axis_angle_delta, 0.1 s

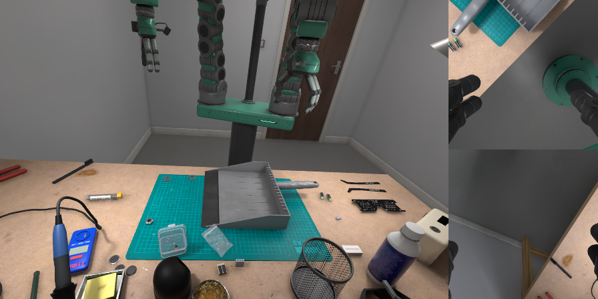R 539 -325 1108, 2 -2 -100, 72 69 0, 126, tips 0 -75 146, 12 74 147, -12 74 147. L 599 202 1053, -1 -1 -100, -54 -84 1, 89, tips 0 57 146, 12 -50 147, -12 -50 147. Camera 1266 128 1214, -86 -17 -48, -23 97 7

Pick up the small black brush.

right position: 3.7 -2.1 -3.3; rotation: 0.00 -0.09 -1.00 18.6
left position: 3.7 1.5 -3.5; rotation: 0.02 -0.06 -1.00 11.5; gripper: 7.2; thumb: 0.0 -0.8 0.0; index: 0.0 1.1 0.0; middle: 0.0 1.1 0.0
